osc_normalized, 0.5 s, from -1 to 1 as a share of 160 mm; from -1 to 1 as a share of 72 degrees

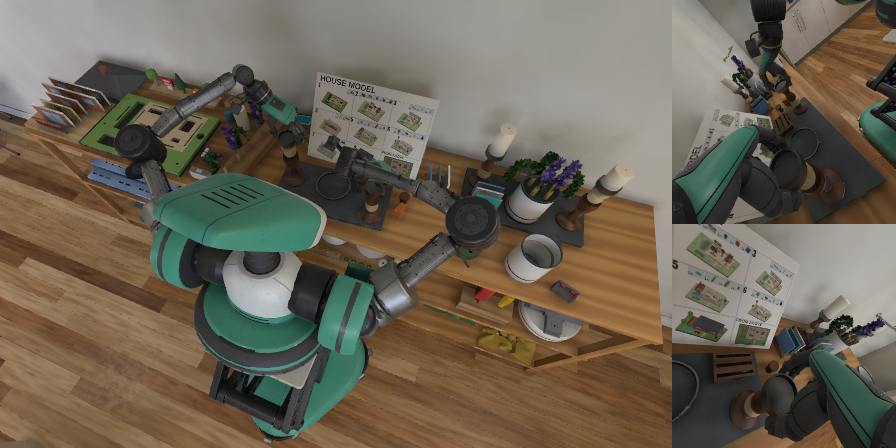R 473 -130 966, 1 0 -100, 79 -61 1, 58, tips 15 9 125, 25 82 126, 7 82 126, -10 43 56, -22 42 51. L 520 175 1015, 1 0 -100, -5 100 0, 58, tips 14 -10 124, 24 -83 126, 6 -83 125, -10 -43 56, -22 -42 51. Base. Camera -127 -265 1815, 45 20 -87, 37 -93 -2

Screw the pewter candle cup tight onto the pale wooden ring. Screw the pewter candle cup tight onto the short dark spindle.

[-0.006, 0.005, -0.004, -0.005, 0.004, 0.782, -0.33, 0.002, -0.009, 0.000, 0.000, 0.031, 0.000, -0.001, 0.015, -0.001, 0.001, -0.008, 0.013, 0.000, 0.000, 0.000, 0.002, -0.004, 0.001, -0.010, 0.003, 0.777, -0.34, 0.005, 0.009, 0.000, -0.006, -0.019, -0.001, 0.000, -0.026, 0.000, 0.000, 0.014, 0.025, 0.005, 0.006, 0.025, 0.000, 0.000, 0.000]
